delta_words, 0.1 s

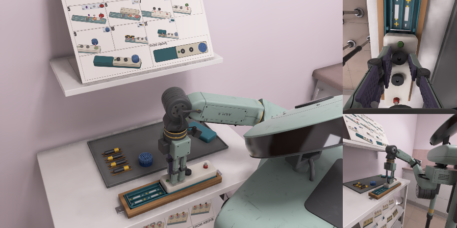R 18 680 705, 0 100 0, -51 0 86, 28. Base. Camera 1611, 1 55 83, 100 -1 0

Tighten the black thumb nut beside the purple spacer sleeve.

R right 0 ccw 7 open 9 B500500500
